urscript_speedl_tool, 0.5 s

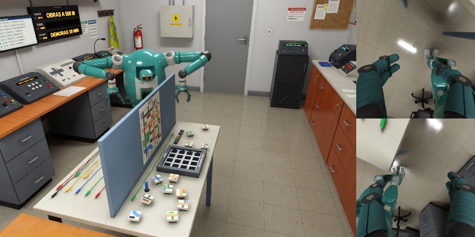R -531 775 1925, 0 100 0, -95 0 -30, 126, tips 0 -75 146, 12 74 147, -12 74 147. L 29 802 2047, 0 100 1, -98 1 -20, 68, tips 0 43 146, 12 -42 147, -12 -42 147. Base. Camera 910, -1 43 90, 100 1 0

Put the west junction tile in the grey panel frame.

speedl(in_tool([0.000, 0.000, 0.000, 0.00, 0.00, 0.00]), a=5) # right
rq_move(0) # right
set_thumb([0.000, 0.000, 0.000]) # right
set_index([0.000, 0.000, 0.000]) # right
set_middle([0.000, 0.000, 0.000]) # right
speedl(in_tool([0.000, 0.000, 0.000, 0.00, 0.00, 0.00]), a=5) # left
rq_move(117) # left
set_thumb([0.000, 0.000, 0.000]) # left
set_index([0.000, 0.000, 0.000]) # left
set_middle([0.000, 0.000, 0.000]) # left
set_base([-0.005, -0.153, 0.323])
